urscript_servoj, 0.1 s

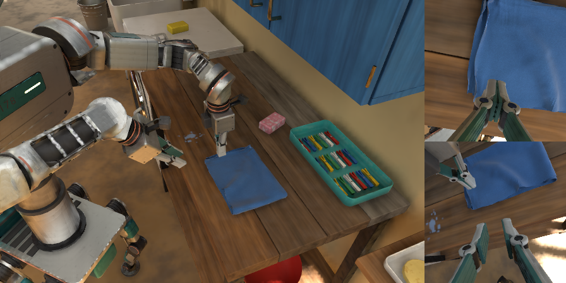R joints 114 10 -103 107 -117 55 -126, 505 142 158, 33 52 -79, 66 -72 -20, 22. L joints 74 44 -62 100 125 -135 145, 571 300 68, 5 4 -100, 70 -71 0, 0. Torso joints 258. Camera 841 -386 792, -30 67 -68, 92 40 0
servoj([1.9855, 0.1731, -1.8022, 1.8743, -2.0349, 0.9573, -2.1940]) # right
rq_move(216) # right
servoj([1.2940, 0.7706, -1.0832, 1.7521, 2.1859, -2.3581, 2.5312]) # left
rq_move(255) # left
set_torso([0.258])

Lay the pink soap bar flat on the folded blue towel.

servoj([2.0309, 0.3117, -1.8078, 1.9967, -2.0016, 0.9672, -2.2462]) # right
servoj([1.2662, 0.7457, -1.1039, 1.7789, 2.1865, -2.3105, 2.5797]) # left
